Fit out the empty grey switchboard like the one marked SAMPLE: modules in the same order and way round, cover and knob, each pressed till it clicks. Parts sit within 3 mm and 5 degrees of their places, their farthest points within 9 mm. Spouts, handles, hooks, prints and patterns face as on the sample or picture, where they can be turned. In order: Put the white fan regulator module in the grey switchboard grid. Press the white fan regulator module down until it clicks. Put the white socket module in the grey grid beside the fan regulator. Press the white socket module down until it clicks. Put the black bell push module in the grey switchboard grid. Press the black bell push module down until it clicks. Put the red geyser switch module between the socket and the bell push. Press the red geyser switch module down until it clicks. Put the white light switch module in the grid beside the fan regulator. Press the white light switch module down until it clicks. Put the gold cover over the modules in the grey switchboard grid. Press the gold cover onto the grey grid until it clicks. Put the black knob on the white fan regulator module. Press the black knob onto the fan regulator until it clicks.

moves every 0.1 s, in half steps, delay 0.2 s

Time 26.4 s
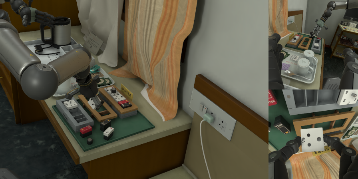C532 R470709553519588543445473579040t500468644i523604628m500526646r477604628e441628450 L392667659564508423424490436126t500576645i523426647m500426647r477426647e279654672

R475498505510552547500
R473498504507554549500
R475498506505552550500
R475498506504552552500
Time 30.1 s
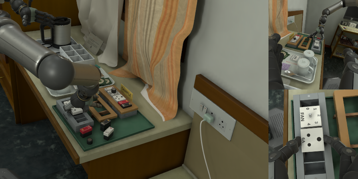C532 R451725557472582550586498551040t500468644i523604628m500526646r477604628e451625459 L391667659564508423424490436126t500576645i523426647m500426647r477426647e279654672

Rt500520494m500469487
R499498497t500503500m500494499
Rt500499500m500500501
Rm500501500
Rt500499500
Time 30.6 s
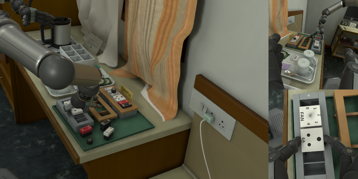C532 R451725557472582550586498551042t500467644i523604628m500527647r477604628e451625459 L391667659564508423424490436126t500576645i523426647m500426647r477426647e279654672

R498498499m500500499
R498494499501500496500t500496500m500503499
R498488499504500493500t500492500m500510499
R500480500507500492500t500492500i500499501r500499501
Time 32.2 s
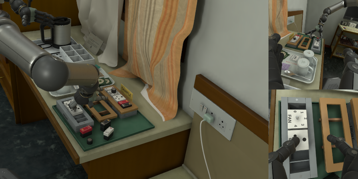C532 R458720560484580557584480551058t500462644i523603629m500537646r477603629e448624456 L391666659564507423424490436126t500576645i523426647m500426647r477426647e279654672

hold
R504528499t500498503
Rt500497503
R504526499t500495503m500501500
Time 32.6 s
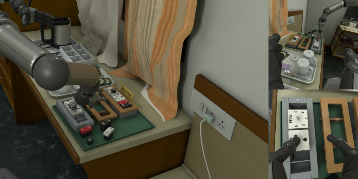C532 R458720560482580557584483551057t500463643i523603629m500537646r477603629e449624457 L391667659564507423424490436126t500576645i523426647m500426647r477426647e279654672

R503514499t500491503m500505500
R503502499t500486503m500508500
R506494496501498492500t500486502
R510488489497496491500t500486501
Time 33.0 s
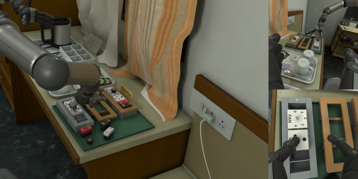C532 R458720560483581556584482551061t500461645i523603629m500539646r477603629e449625456 L391667659564507423424490436126t500576645i523426647m500426647r477426647e279654672

R528484473485490487500
R549484461475482486500t500498499
R571494450465474484500t500504498
R583504445458470486500t500506498
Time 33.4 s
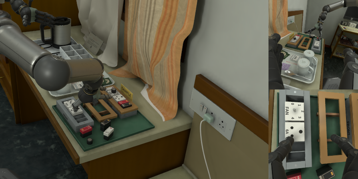C532 R464717557486586549580481557080t500447647i523603629m500545646r477603629e448624456 L391666659564508423424490436126t500576645i523426647m500426647r477426647e279654672

R580514448459470489500
R562522457465476491500
R540520469477484494500t500501500
R520512483489492496500
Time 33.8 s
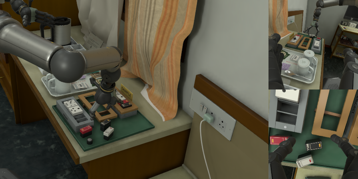C532 R481719545486597521564493576075t500453645i523603629m500545646r477603629e457623466 L392667659564508423424489436126t500576645i523426647m500426647r477426647e279654672

R506504494494498498500
hold
hold
hold
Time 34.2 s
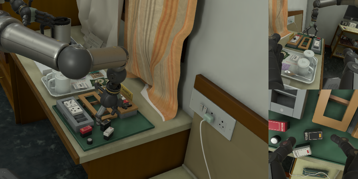C532 R485722542487598512560498580074t500453645i523603629m500545646r477603629e461623472 L392666659564508423424490436126t500576645i523426647m500426647r477426647e278654672

R499510497m500498500
R499518497t500504500m500495500
R499522497
R498522499t500505500m500495500
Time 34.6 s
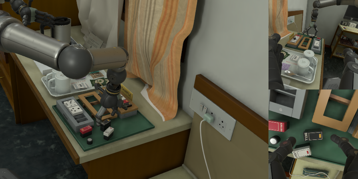C532 R485723542487599511560499580074t500453645i523603629m500545646r477603629e462623472 L392667659564508423424490436126t500576645i523426647m500426647r477426647e278654672

R498516499t500505500m500495500
R498508499t500505500m500495500
Rt500505500m500495500
Rt500505500m500495500
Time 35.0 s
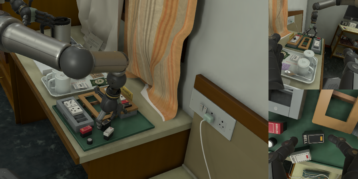C532 R485728541487599511560499580063t500458645i523603629m500538646r477603629e462624474 L392667659564508423424490436126t500576645i523426647m500426647r477426647e278654672

Rt500505500m500495500
Rt500505500m500495500
Rt500505500m500495500
Rt500505500m500495500
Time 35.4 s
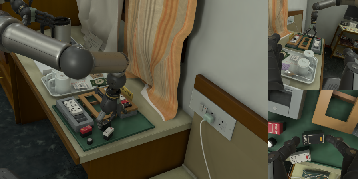C532 R485728541487599511560499580052t500463645i523603629m500533646r477603629e463624474 L392667659564508423424490436126t500576645i523426647m500426647r477426647e278654672

Rt500505500m500495500
Rt500501500m500499500
Rt500512497i500497503m500481495r500497503
Rt500525492i500495505m500464485r500495505
Rt500534486i500494505m500453474r500494505
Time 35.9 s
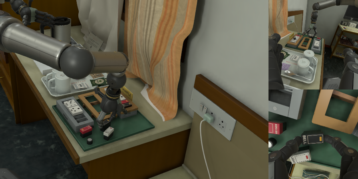C532 R485728541487599511560499580045t500467645i523603629m500529647r477603629e462624474 L392667659564508423424490436126t500576645i523426647m500426647r477426647e278654672

R498494499i500494505m500454475r500494505
R498488499t500534486i500494505m500453474r500494505
R496472501i500494505r500494505
R490458499500504500500i500493505r500493505
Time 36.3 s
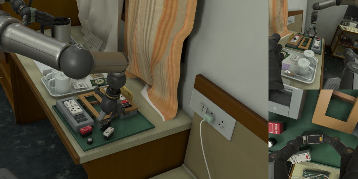C532 R485728541487599511560499580040t500469644i523598634m500527646r477598634e462624474 L392667659564508423424490436126t500576645i523426647m500426647r477426647e278654672

R471452499500512500500
R449452502500520500500
R428466502498530499500i500497502r500497502
R413480503497536501500
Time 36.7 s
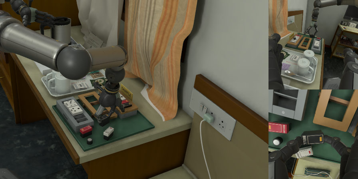C532 R483720542488599512564498577040t500469644i523590639m500527646r477590639e460623470 L392667659564508423424490436126t500576645i523426647m500426647r477426647e278654672

R415492502499534502500e479508474 Le504500501
R430496502502528501500
R453498503502520501500
R475500500499510502500
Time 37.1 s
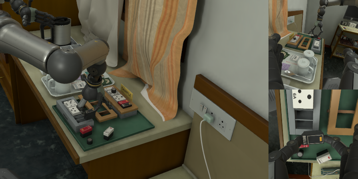C532 R466715542492599514580498560040t500469644i523587641m500527646r477587641e455623463 L391667659564508423424490436126t500576645i523426647m500426647r477426647e279654672

hold
hold
hold
hold
